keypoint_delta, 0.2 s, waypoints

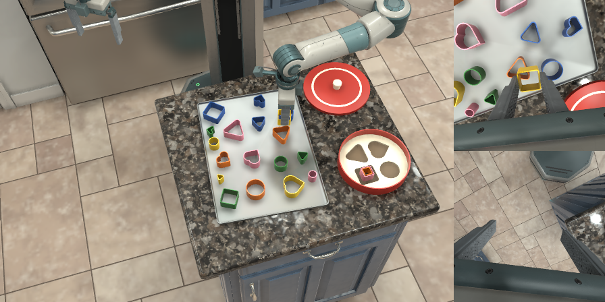R -479 1246 1242, 0 100 0, 94 0 -33, 128. L 103 1390 1007, 0 100 1, 8 -1 100, 40. Base. Camera 1481, -5 84 53, 100 6 0

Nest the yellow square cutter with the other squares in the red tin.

R500500500 L561500457494501493504500503 B500500500
